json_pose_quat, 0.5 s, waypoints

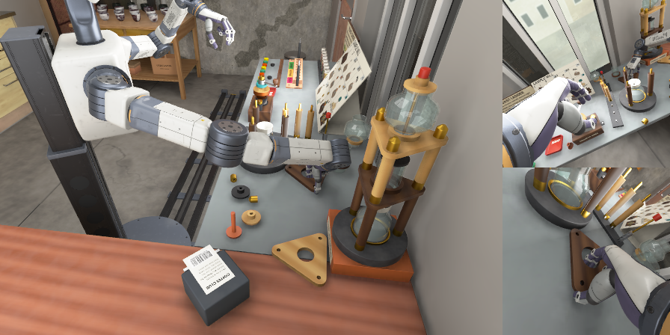R 637 -395 15, 0 0 -100, 28 96 0, 60, tips 15 8 125, 24 83 126, 6 82 125, -10 40 65, -21 39 59. L 497 140 356, 8 -37 -93, -81 51 -27, 39, tips 15 -20 124, 24 -74 126, 6 -74 125, -10 -40 66, -22 -39 59. Base. Camera 131 -1068 710, 30 73 -61, 93 -38 0
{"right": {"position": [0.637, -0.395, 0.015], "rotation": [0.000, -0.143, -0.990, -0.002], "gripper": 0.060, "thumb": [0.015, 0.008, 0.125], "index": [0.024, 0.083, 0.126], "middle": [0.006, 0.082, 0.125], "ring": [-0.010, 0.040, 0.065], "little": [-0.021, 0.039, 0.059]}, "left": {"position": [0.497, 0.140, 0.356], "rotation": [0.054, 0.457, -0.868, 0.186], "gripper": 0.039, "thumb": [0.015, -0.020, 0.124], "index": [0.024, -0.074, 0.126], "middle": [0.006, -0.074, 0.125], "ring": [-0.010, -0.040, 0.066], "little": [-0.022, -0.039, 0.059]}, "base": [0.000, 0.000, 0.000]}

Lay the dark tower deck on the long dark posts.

{"right": {"position": [0.634, -0.399, 0.029], "gripper": 0.043, "thumb": [0.016, 0.032, 0.122], "index": [0.023, 0.071, 0.124], "middle": [0.006, 0.069, 0.122], "ring": [-0.010, 0.040, 0.060], "little": [-0.020, 0.040, 0.054]}, "left": {"middle": [0.006, -0.074, 0.126], "little": [-0.021, -0.039, 0.059]}}
